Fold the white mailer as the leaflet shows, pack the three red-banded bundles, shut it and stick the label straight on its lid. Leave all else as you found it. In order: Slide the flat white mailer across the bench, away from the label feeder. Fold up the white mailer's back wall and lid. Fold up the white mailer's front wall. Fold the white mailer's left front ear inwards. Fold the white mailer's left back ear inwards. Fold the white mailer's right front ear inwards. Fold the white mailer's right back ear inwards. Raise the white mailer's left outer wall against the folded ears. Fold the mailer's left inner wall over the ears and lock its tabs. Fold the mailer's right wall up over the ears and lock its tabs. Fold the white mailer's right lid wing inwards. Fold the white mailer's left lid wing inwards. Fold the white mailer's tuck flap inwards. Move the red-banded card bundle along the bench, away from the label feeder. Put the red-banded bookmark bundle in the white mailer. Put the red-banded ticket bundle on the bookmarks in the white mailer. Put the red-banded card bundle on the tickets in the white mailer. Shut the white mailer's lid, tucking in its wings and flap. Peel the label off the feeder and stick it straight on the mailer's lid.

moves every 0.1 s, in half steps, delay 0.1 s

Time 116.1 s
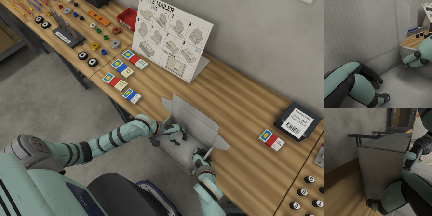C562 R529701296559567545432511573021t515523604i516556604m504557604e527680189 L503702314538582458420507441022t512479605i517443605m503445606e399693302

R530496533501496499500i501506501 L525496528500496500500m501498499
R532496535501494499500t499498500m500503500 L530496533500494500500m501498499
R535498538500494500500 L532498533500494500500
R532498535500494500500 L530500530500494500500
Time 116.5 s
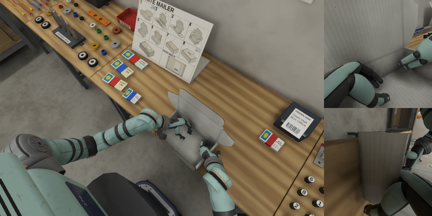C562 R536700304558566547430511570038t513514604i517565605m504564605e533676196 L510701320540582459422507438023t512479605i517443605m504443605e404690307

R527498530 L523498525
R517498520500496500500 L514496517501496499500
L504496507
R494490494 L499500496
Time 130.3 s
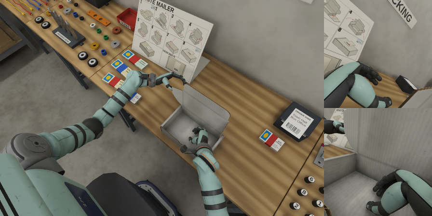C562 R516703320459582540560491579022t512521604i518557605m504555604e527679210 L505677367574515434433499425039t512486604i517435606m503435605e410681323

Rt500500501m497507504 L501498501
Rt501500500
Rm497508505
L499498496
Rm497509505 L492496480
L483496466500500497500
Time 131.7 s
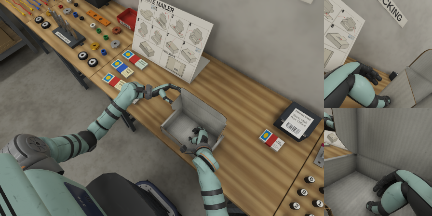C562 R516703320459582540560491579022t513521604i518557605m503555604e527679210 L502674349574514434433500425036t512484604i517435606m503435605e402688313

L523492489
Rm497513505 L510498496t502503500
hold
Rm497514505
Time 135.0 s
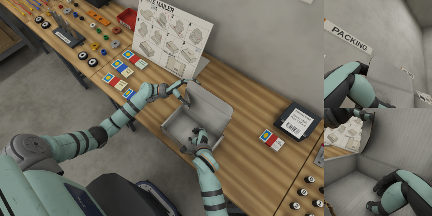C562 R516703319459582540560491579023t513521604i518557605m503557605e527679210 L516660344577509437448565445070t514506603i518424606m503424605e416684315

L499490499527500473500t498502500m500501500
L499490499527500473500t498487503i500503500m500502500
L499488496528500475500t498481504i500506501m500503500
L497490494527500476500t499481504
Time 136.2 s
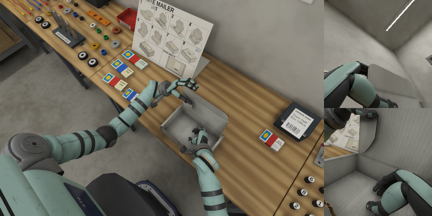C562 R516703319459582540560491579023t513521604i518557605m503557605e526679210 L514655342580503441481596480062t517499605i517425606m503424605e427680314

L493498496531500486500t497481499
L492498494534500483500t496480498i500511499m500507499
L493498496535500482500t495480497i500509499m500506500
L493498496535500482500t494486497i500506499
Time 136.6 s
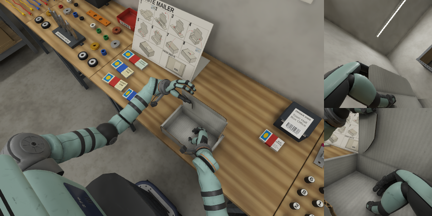C562 R516703319459582540560491579023t513521604i518557605m503557605e526679210 L513655341580507441490599497038t521485605i517437605m503432604e428678317

L492498494535500482500t493497499i501500500m500500501
L492498494535500482500t492505501i501494501m500497501
L492498494534500480500t492509501i501492501m500496500
L490500493534498480500t492503501i501504500m500507500
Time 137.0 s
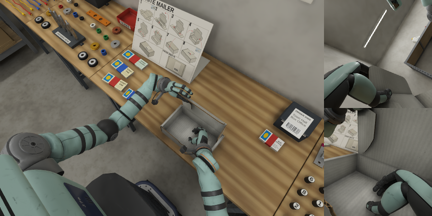C562 R516703319459582540560491579023t513521604i518557605m503557605e526679210 L510655339581511443503597522028t521477603i517439605m503434605e429676320

L490502493534498480500t492509501i501496500m500497500
L490504496535500479500t493502500i501506500m500507500
L490506496535500479500t493502500i501504500
L492508494535498482500t494502500i501505500
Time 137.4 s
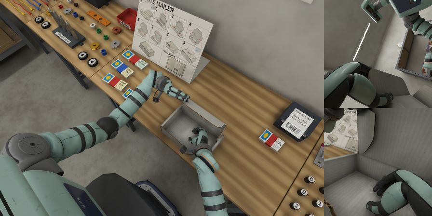C562 R516703319459582540560491579023t513521604i518557605m503557605e526679210 L508655337583512446517588545034t519482604i517436605m503435605e429674321

L493508496535498482500m500502500
L492512497535498482500t494510500i501494500m500492500
L493520499535496484500i501492500m500489500
L496534504533490490500i501492500
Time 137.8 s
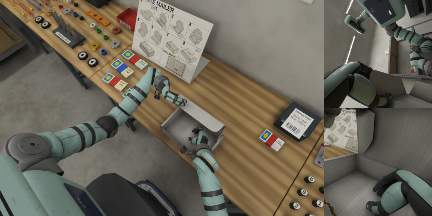C562 R516703319459582540560491580023t513521604i518557605m503557605e526679210 L506657336586513451527571565031t518482604i517438605m503439605e428674322

Rm497515505 L503546511521486496500
L508552517499482507500t499504501i501511500m500510500
L511542517486484511500
L508526511489490508500
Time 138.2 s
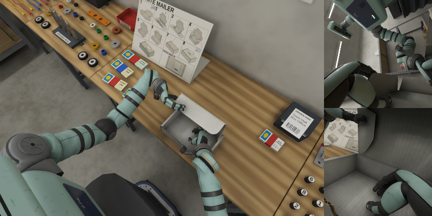C562 R515703319459582540560491579023t513521604i518557605m503558605e526679210 L506665337591516462521561576042t514484604i516428605m503431605e427677320

hold
hold
hold
hold
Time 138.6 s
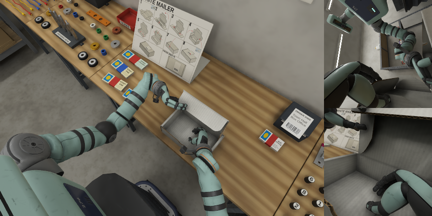C562 R516703319459582540560491579023t513521604i518557605m504558605e526679210 L507667338592517465516565574031t513482604i517437606m503439605e427678318

Rm496514505 Lt500504501i501501500m500499500
Lt499511502i501492501m500490501
Lt500519501i501483500m500484501
Lt500520499i500481499m500483500
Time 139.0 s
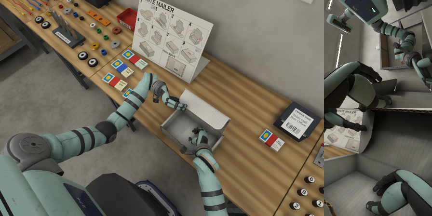C562 R516703319459582540560491579023t513521604i518557605m504557606e527679210 L507668338592517465516565574041t513487605i518433607m503433606e427678318

Lt500519498m501484499
Lt499515497m501488498
Lt499512498m500495499
Rm496515504 Li500499500m500500499
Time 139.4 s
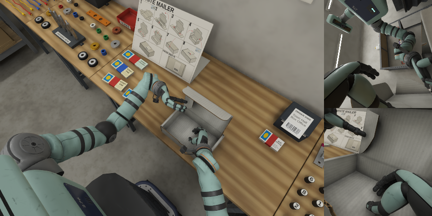C562 R516703319459582540560491579023t513521604i518557605m503557606e527679210 L507668338592517465516565574077t514505604i518417605m504414605e426678318

L492500508m500502500
L472500520t498503499
L453500530t498501499
L442500535t499498500
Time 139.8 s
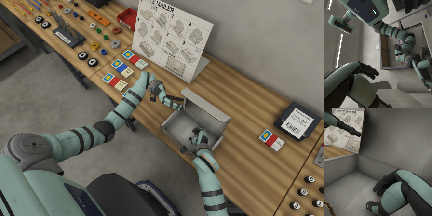C562 R516703319459582540560491579023t513521604i518557605m503557605e527679210 L502668341592518465516565574081t513511603i518416605m503416605e424679319

R500506497 L429500540t500495501
R497480494 L417500544t501495501
R487452484 L429500542496496504500e459504513
R470426467m501499499 L458500537492486514500t500498501e480508494
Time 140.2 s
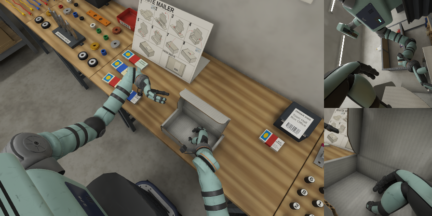C562 R515700319459582539560492579029t513521604i518557605m500569609e527678210 L486668350592518465515566574078t513507604i518416605m503416605e413679324

R460418449m503489497 L479502530487476521500
R458420441m503487496 L486502528486474523500
R473438431 L486504531486474523500
R503462418497500497500 L489504534486474523500
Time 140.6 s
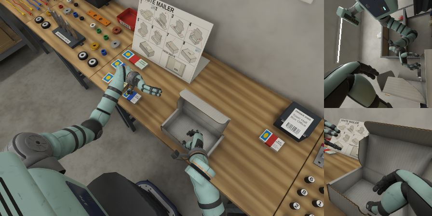C562 R507684308459582539561492579025t513521604i518557605m503560606e529678206 L481670358593530479492573568077t513506605i518416605m503416605e409682322

R533482414492502494500 L490506535487474524500
R554492418487502490500 L490504535487474524500
R565496427484502487500 L489504534486474523500
R568496432480504483500 L487504533486472523500
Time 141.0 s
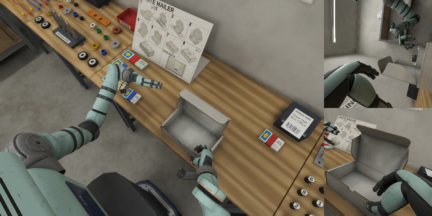C562 R516681291464587535561494579023t513521604i518557605m503558605e534674192 L479672367589545493466576555077t513505605i518416605m503416605e405683321

R562498446477506480500 L487504533486472523500
R552498465475508477500 L489504534486474523500
R544500479473508476500 L489504537486474523500
R540500486473508476500 L489504537487474524500
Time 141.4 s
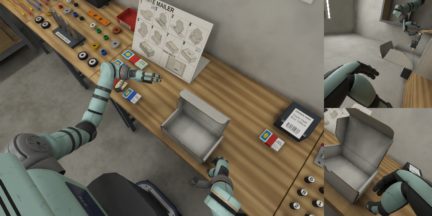C562 R529681280480596520565498576023t513521604i518557605m503558605e541665185 L476674375580560504444573538077t513505605i518416605m503416605e402683321

R537502489473508476500 L489504537487474524500
R535500487473508476500 L487504535486474523500
R527498490480506483500 L489504534486474523500e499492513
R513498496492502492500 L490504535487474524500
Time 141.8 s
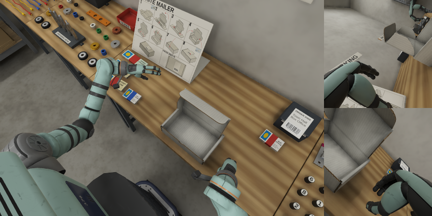C562 R538682277498600502569500573023t513521604i518557605m503558605e546659191 L474676384567574511426564517077t513505605i518416605m503416605e399682324

L490504535487474524500
L490502535486474523500
L490502535486472523500
L489504537486472525500
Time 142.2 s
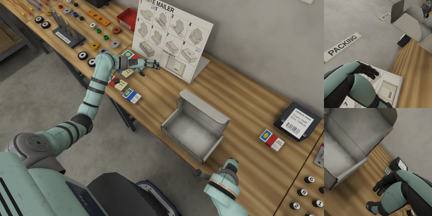C562 R539682277500600500569501572023t513521604i518557605m503558605e547658192 L471678392550586514414551495077t513505605i518416605m503416605e398679328

L489504537487474524500
L490504538487474524500
L491504537486474523500
L491504537486474523500e523470525
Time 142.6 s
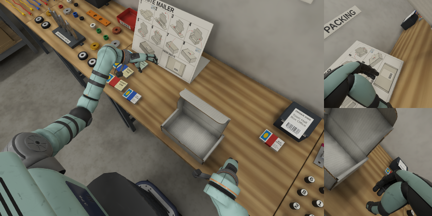C562 R539682277500600500569501572023t513521604i518557605m503558605e547658192 L469680401530595512409532472077t513505605i518416605m503416605e399674333

L491504537487474524500e525468525
L489504537487474524500e525464528
L489504537487474524500
L490504538487474524500
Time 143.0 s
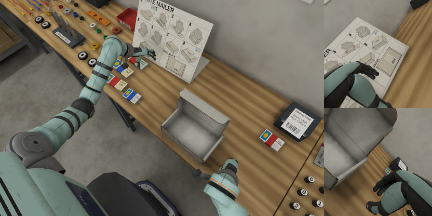C562 R539682277500600500569501572023t513521604i518557605m503558605e547658192 L466682410511599505413512452077t513505605i518416605m503416605e403667339

L491502528490480518500
L496498510496490510500
hold
hold
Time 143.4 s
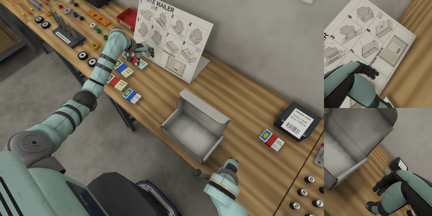C562 R539682277499600500569501572023t513521604i518557605m503558605e547658192 L464683414500600499419499442077t513505605i518416605m503416605e408660344

hold
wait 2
R499496496
hold
hold
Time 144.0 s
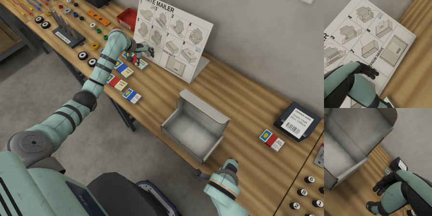C562 R539682277500600500569501572023t513521604i518557605m503558605e547658192 L464683414500600500419500442077t513505605i518416605m503416605e408660343

hold
R520498492500486500500t500494500i500507500m500506500
R540498486500472500500t500488500i500512500m500512500
R547496484500466500500t500484500i500517500m500516500
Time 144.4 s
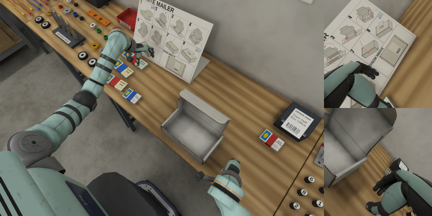C562 R542682276500600499564501577029t513519604i518560606m503560605e547657190 L464683414500600500419500442077t513505605i518416605m503416605e408660343

R547496484500464500500t500482500i500518500m500518500
R547498484500466500500t500483501i500518500m500518500
R548498486500466500500t500485499i500514499m500516500
R548498486501466499500t500489498i500509498
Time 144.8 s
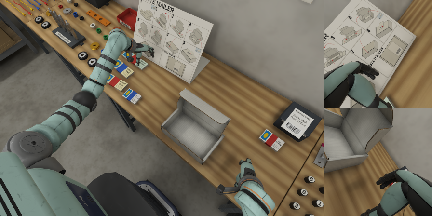C562 R552682273499600499541501591073t513497605i518583606m503582606e548652180 L464683414500600500419500442077t513505605i518416605m503416605e408660343

R545498486501466499500
R545496486500466500500
R547496484500466500500
R548496486501464499500
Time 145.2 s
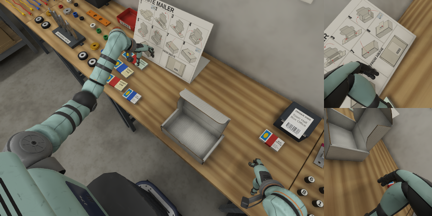C562 R563682270499600499517501599081t513490603i518587605m503589606e549648176 L464683414500600500419500442077t513505605i518416605m503416605e408660343

R545498486500464500500e503502514
R545498486499466499500
R545496486500466497500
R545496486501466499500
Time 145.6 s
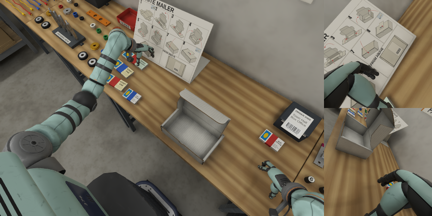C562 R574682267500600499490501600081t513489603i518587605m503589606e549647178 L464683414500600500419500442077t513505605i518416605m503416605e408660343

R545498486500466500500
R545498486499466499500
R545496486499466499500
R547496487500466500500
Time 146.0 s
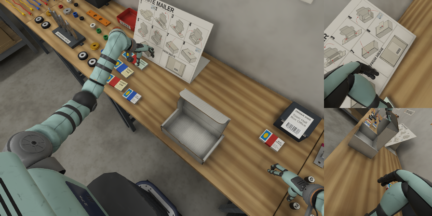C562 R584682265499600499465500594081t513489603i518587605m503589606e551646185 L464683414500600500419500442077t513505605i518416605m503416605e408660343

R541496487500468500500
R524496490499480499500
hold
R499496499
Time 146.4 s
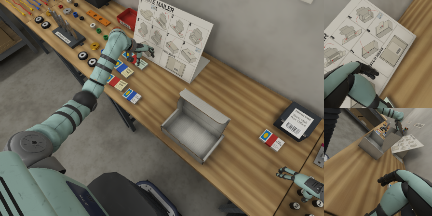C562 R591682263499600499447500585081t513489603i518587605m503589606e553643195 L465683414500600500419500442077t513505605i518416605m503416605e408660343

hold
hold
B508500509
B522500525
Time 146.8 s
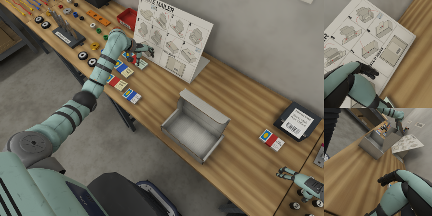C562 R591682263500600499448501585081t513489603i518588605m503589606e554643195 L464682414500600500419500442077t513505605i518416605m503416605e408660343

R503500506500500500500 B535501540
B542502548
B542502548
B534501539
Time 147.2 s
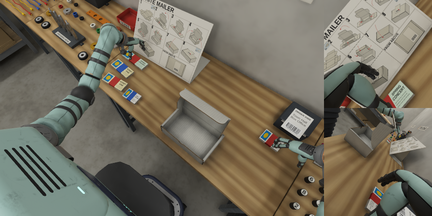C562 R597683295500600499437500578081t513489603i518588605m503589606e565643219 L452683429499600500426499432077t513505605i518416605m503416605e405660350

B520500523
hold
hold
hold
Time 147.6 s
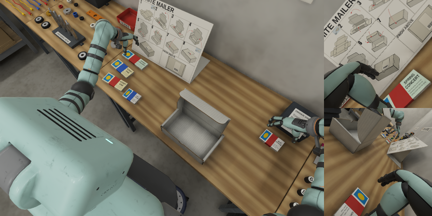C562 R597682310500600499433501574081t513489603i518588605m503589606e573643234 L445683435500600500430500428077t513505605i518416605m503416605e401661355

hold
hold
hold
hold
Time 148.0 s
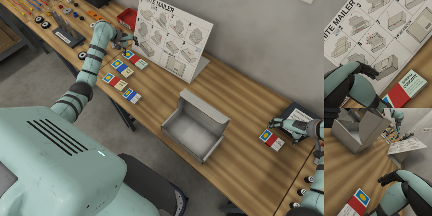C562 R598682309500600499433500574081t513489603i518588605m503589606e572643236 L445683435500600500431499428077t513505605i518416605m503416605e402660355

hold
R496494491
hold
R498498501
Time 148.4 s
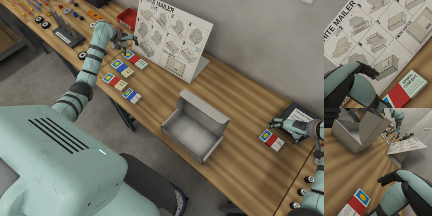C562 R597682308500600499433500574081t513489603i518588605m503589606e573643235 L445682434500600500430500428077t513505605i518416605m503416605e402660355

hold
hold
hold
hold
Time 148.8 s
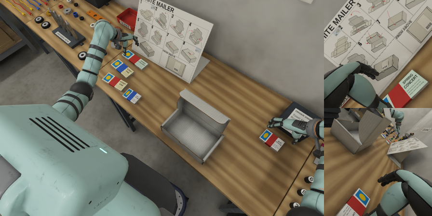C562 R597682309500600499433500574081t513489603i518588605m503589606e572643235 L445683435500600500430500428077t513505605i518416605m503416605e402660355

hold
hold
Rt500501501i500505498m500506499
Rt499493497i501509496m500510498
hold
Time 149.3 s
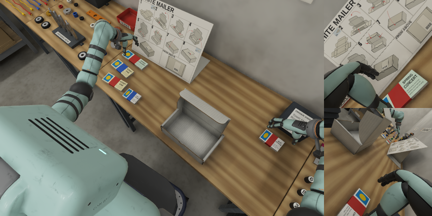C562 R597682309500600499433500574081t513489603i518588604m503590605e572643235 L445683435500600500430500428077t513505605i518416605m503416605e402660355

Rt500495498i501508496
hold
hold
hold
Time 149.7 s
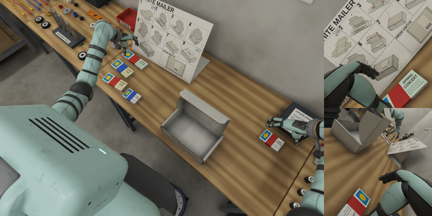C562 R597682309500600499433500574081t512483601i518595602m503599604e572643235 L445683435500600500430500428077t513505605i518416605m503416605e402660355

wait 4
R497496499
hold
hold
hold
R497538499 L498536501t500495500i500505500m500506500
R498578501502498499500 L499576503
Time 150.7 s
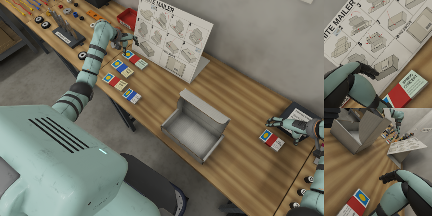C562 R597683309500600499433500574081t512483601i519595602m503599604e572643235 L445683435500600500430500428077t513505605i518417605m503416605e402660355

R499584503 L499584503i500505500m500506500
R499570503 L499570503502502499500i500501500m500501500
R497554499 L498552501t500494500i500504500m500503500
R496536498 L499536498t500499500i500501500m500501500
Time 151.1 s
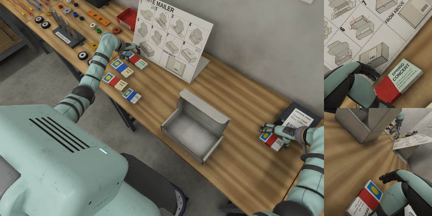C562 R597701310500600500432500574081t512483601i519595602m503599604e569650239 L445701436500600500430500429066t513500605i518422605m504422605e403663353

R496516498 L498516497t500495500i500503500m500503500
L498502497t500501500i500499500m500500501
R499498498
Lm500499500
hold
